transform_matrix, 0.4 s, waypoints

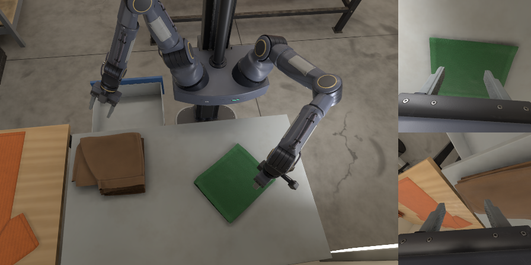R 219 -554 992, 32 -47 -82, 40 85 -34, 70. L 591 89 983, 0 0 -100, 58 -81 0, 71. Base. Camera 856 -237 1998, -44 9 -89, 11 99 4
right matrix: -0.861 0.398 0.316 0.219 0.220 0.853 -0.474 -0.554 -0.458 -0.338 -0.822 0.992; gripper: 0.070
left matrix: 0.813 0.582 -0.003 0.591 0.582 -0.813 -0.001 0.089 -0.003 -0.001 -1.000 0.983; gripper: 0.071
base: 0.000 0.000 0.000

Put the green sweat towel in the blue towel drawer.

right matrix: -0.816 0.412 0.406 0.352 0.326 0.907 -0.266 -0.460 -0.478 -0.085 -0.874 1.005
left matrix: 0.813 0.582 -0.003 0.590 0.582 -0.813 -0.001 0.088 -0.003 -0.001 -1.000 0.983
